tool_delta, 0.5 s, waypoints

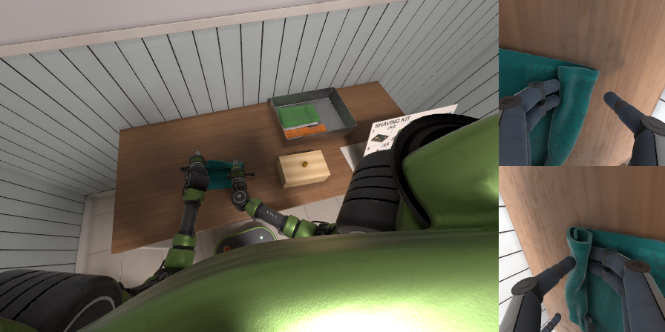R -66 827 384, -11 74 66, 12 67 -73, 16, tips 0 -17 146, 12 16 147, -12 16 147. L -242 822 403, -11 89 45, -21 -46 86, 58, tips 0 38 146, 12 -37 147, -12 -37 147. Base. Camera 860, 0 90 43, 100 0 0

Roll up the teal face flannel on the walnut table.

R500500500500500500499t500499500i500501500m500500500 L497507498536500500504t500502500i500497500m500498500 B500500500
